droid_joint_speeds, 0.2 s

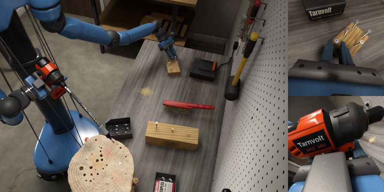R joints -25 29 119 90 -89 1, 355 161 451, -42 91 1, 76 35 -55, 65. L joints 100 42 44 48 -81 93, 142 845 51, 71 23 -67, 31 -95 0, 21. Torso joints 738. Base. Camera 1134 203 1214, -55 24 -80, 42 91 -2

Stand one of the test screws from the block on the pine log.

[0.00, 0.00, 0.00, 0.00, 0.00, 0.00, 0.32, 0.00, 0.01, -0.03, 0.00, 0.02, -0.02, 0.79, 0.000, 0.000, 0.000, 0.00]
